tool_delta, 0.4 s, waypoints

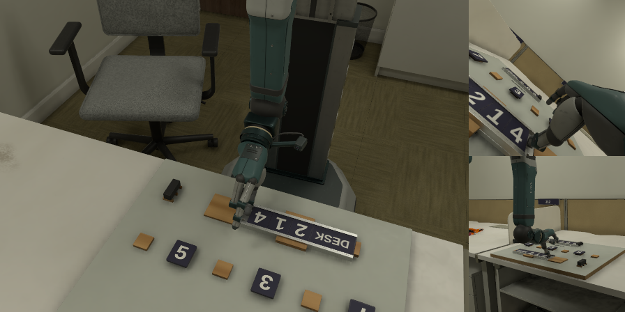R 16 625 471, -18 82 -54, -27 -57 -78, 48, tips 15 3 125, 15 90 125, 7 44 74. Camera 689, 0 70 71, 100 0 0

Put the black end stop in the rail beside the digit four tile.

R474505486508495500501t502500500i500500500m500500500
